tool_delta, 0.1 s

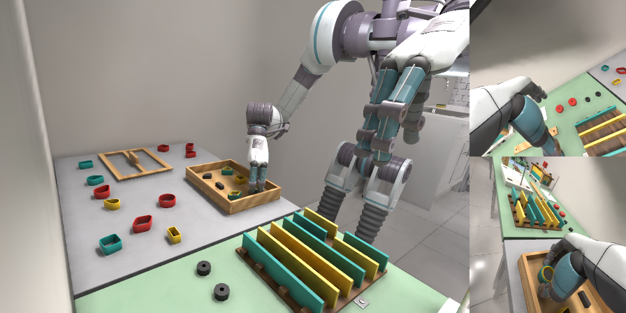R 101 382 774, 0 100 -1, -16 -1 -99, 40, tips 21 27 153, 34 87 154, 9 87 155. L 228 83 344, 0 100 0, 78 0 63, 119, tips 22 14 152, 30 -130 154, 6 -130 154. Base. Camera 416, 2 34 94, 100 -7 0

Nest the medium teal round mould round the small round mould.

R500500500500500500509t500496500i500505500m500506500 L500500500 B500500500
